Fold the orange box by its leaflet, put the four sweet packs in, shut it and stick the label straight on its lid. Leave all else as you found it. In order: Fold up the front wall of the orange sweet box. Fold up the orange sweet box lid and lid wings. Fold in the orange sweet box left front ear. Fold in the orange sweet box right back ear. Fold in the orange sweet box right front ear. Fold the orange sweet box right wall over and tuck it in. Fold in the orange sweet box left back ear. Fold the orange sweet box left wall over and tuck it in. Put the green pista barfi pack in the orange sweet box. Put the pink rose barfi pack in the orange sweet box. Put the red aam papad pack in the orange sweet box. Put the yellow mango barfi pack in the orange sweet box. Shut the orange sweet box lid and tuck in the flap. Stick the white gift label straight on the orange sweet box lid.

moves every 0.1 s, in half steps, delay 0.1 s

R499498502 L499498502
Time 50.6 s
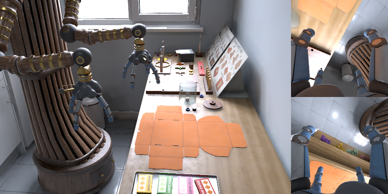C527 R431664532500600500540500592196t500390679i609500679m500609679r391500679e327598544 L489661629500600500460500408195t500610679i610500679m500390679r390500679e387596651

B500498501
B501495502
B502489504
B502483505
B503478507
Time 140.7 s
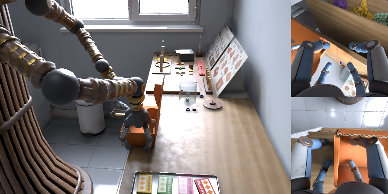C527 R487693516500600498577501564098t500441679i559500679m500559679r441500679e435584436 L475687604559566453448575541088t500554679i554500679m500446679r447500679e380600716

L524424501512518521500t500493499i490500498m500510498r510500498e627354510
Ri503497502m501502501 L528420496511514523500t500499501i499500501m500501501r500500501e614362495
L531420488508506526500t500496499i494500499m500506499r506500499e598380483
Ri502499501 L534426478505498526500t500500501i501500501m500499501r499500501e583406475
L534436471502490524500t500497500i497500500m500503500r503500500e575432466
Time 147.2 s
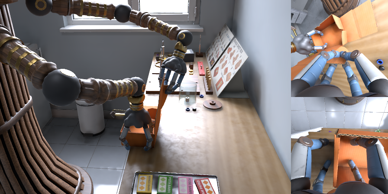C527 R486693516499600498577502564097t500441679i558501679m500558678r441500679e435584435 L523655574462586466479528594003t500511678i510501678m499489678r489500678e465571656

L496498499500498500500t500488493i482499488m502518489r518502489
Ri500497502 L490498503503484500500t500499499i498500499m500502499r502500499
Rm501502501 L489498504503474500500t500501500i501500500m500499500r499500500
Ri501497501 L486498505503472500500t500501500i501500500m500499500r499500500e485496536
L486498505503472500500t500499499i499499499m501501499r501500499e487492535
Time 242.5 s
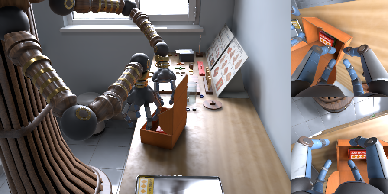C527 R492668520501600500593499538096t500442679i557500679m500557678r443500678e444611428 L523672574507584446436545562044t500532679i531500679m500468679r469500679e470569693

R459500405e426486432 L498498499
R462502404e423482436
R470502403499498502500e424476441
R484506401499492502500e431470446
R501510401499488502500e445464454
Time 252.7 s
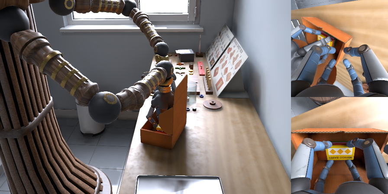C527 R519684541500600500593500537073t500453678i547498677m498546678r452502678e462611453 L523672574507584446436545562044t500532679i531500679m500468679r469500679e470569693

Ri501500500m500501500r499500500
Rt500499500i502501500m501502500r499499500
Rt500498500i502502500m501502500r499498500
Rt500497500i503502500m501502500r498498500
Rt500493500i508502500m502508500r493497500
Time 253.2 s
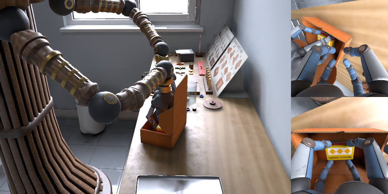C527 R519684541500600500593500537079t500451678i549497678m497549678r449504678e462611453 L523672574507584446436545562044t500532679i531500679m500468679r469500679e470569693

Rt500492500i508502500m503508500r493497500
Rt500495501i505501501r496498501
Ri502501501m501502501
R496482499t500502500i498501500m501497500r503500500
R493452500t500506499i492501499m501491499r508500498
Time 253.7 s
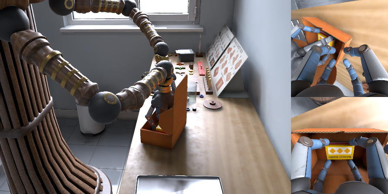C527 R518683541500600500593500537095t500442679i557500679m499557679r443500679e462611452 L523672574507584446436545562044t500532679i531500679m500468679r469500679e470569693

R486436502498500496500t500501500i499500500m500499500r501500500
R481440506498500493500t500506499i492500498m500492498r509500498
R477450508498500493500t500501501i499500501m500499501r501500501e511482498
R477458508496500492500t500504499i495500499m500495499r505500499
R478462506496500492500t500510498i486500497m500487497r513500497
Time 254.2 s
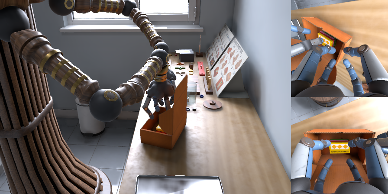C527 R515669542504600499593496537081t500448678i550500678m500549678r451500678e464607451 L523672574507584446436545562044t500532679i531500679m500468679r469500679e470569693

R478464506496500495500t500503501i498500501m500499501r501500501
R481464506496498492500t500503500i495500500m500495500r505500500
R482464507496498492500t500498501i503500502m500503502r497500502e517472500
R486460505496498492500t500501500i500500501m500500501r500500501e522460497
R493454502497496490500t500507499i491500498m500492498r508500498e524454495
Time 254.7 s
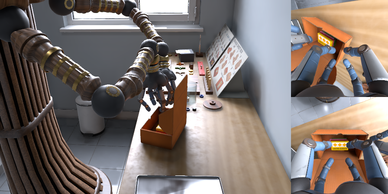C527 R510658544513599494592490538071t500453678i544500678m500544678r456500678e468600450 L523672574507584446436545562044t500532679i531500679m500468679r469500679e470569693

R498450499497494490500t500501500i499500500m500499500r501500500e525448493
R505442496496490489500t500503501i498500501m500498501r502500501e532426491
R515434494497488488500t500503501i498500502m500499502r502500502e530418490
R524424491497486488500m500497501e522426487
R530420490498484486500t500505500i495500500m500495500r505500500e514438485 L496496499
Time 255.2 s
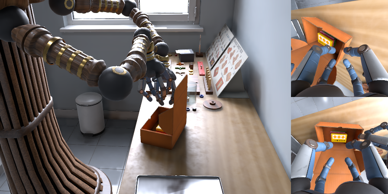C527 R512644544524597493587482545063t500458679i540500679m500541679r459500679e474585448 L523672574507584446436545562044t500532679i531500679m500468679r469500679e470569693

R534418488496482485500t500505500m500495500r505500500e509444484 L494494501
R538418486496482485500t500505500i495500500m500494500r506500500e507448488 L492490501
R545418486496484485500i498500499m500498499r502500499e505448486 L489488502
R558426486497486488500t500507498i489500496m500490496r511500496e506446489 L489488502
R572436486499490492500t500502500i497500500m500498500r502500500 L489490502
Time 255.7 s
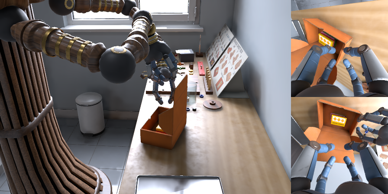C527 R523622541538592494576473559049t500466679i534500679m500534679r466500679e477569444 L522670575507584446436545562044t500532679i531500679m500468679r469500679e469568694

R584450488499494494500t500504498i495500498m500494498r506500498 L490490503
R588462488t500510496i487500494m500486494r514500494 L492490501
R580472490t500501500i498500500m500499500r502500500e511478518 L493494500500502500500
R567478490t500503499i495500498m500496498r505500498e509480514
R543484492t500494503i509500504m500509504r490500504
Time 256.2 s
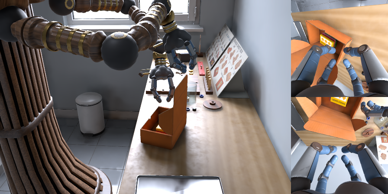C527 R548608538541591495571471564031t500473676i523500675m500524675r477500675e480558446 L520668576506584446436545563044t500532679i531500679m500468679r469500679e468566696

R516492495
hold
R497500498m500503502
hold
Ri501500501 L498498499
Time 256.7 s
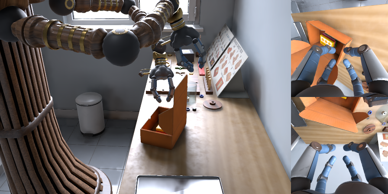C527 R552607538542591495571470564042t500469679i530500678m500531679r469500678e480558446 L520668576506584446436545563044t500532679i531500679m500468679r469500679e468566696

hold
R497498498 B498507494
B494518484
B490530473
B488541464
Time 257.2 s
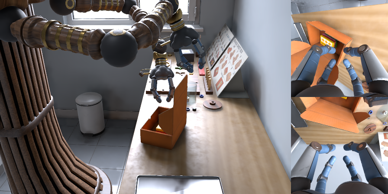C527 R551608535542591494573470561043t500469679i531500679m500531679r469500678e473558449 L519668575504584446438545565044t500532679i531500679m500468679r469500679e472566699

B486549458
B485553454
B485553453
B485550454
B487545459
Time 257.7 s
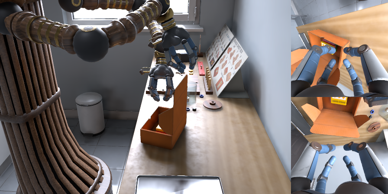C527 R542607535541591488582470550043t500469679i531500679m500531679r469500678e454558458 L517668578496584446449545573044t500532679i531500679m500468679r469500679e488566706

B489537467
B492526476
B496513487
hold
hold
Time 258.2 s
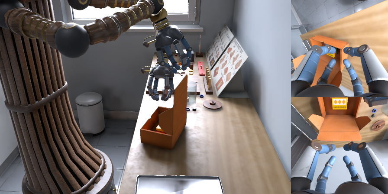C527 R535607534539591483587470540043t500469679i531500679m500531679r469500678e439558467 L515668580490584447457545579044t500532679i531500679m500468679r469500679e501566709

hold
hold
hold
hold
hold
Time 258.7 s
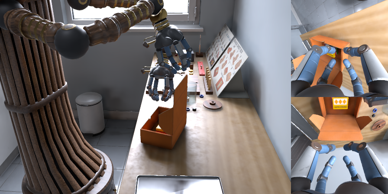C527 R535607533539591483587470540043t500469679i531500679m500531679r469500678e439558467 L515668579490584447457545579044t500532679i531500679m500468679r469500679e500566709

hold
hold
R497512498 L509508494
R496526499 L520516490
R498532499 L524518488
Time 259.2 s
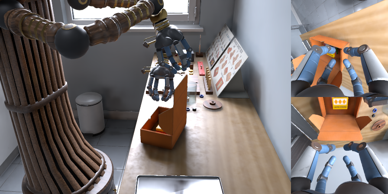C527 R535609533539591483587470540043t500469679i531500679m500531679r469500678e439560467 L517669578490584447457545579044t500532679i531500679m500468679r469500679e501568708

R498528499 L523516489
R496516499 L513510492
hold
hold
hold
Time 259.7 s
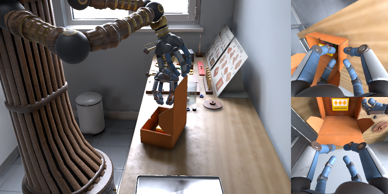C527 R535614533539591483587470540043t500469679i531500679m500531679r469500678e439562467 L521673576490584447457545579044t500532679i531500679m500468679r469500679e502571706

hold
hold
R497516498 L497514498
R496534499 L494528498500498500500e502518487
R497540498 L494524498
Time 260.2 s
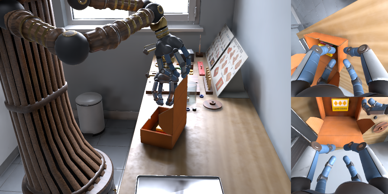C527 R535617533539591483587470540043t500469679i531500679m500531679r469500678e438563467 L521675576490584447457545579044t500532679i531500679m500468679r469500679e502571705

R497538498e497518500 L498514499
R497540500e497516500 L497510500501500498500
R498536499e499520504 L497508500
R498520499 L497506500
R496506499
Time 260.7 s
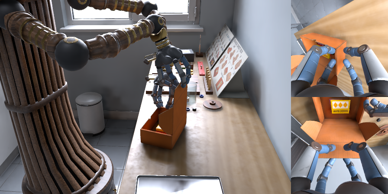C527 R535628533539591483587470540043t500469679i531500679m500531679r469500678e438569467 L521679576491584447457545578044t500532679i532498679m500468679r469500679e502574704

hold
Rt500502501i497500500m500496500r502500501 Li500503500
R498498499t500505501i494500500m500494500r504500501 Li500504500
Rt500505500m500494500r505500500
Rt500507499i494500499m500494499r506500499 Li499505501
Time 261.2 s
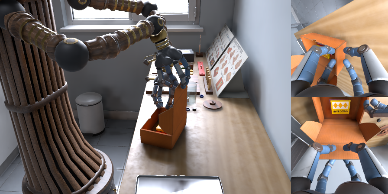C527 R535628533539591483587470540036t500472680i528500679m500527679r471500679e437569467 L521679576491584447457545578044t500532679i532498678m500468679r469500679e502574704

Rt500506499i494500499m500494499r506500499
Rt500505500i495500500m500494500r505500500 Li499505501
Rt500505500i496500500m500495500r504500500 Li499506500
Rt500505500i495500500m500495500r505500500
Rt500505500i495500500m500494500r505500500
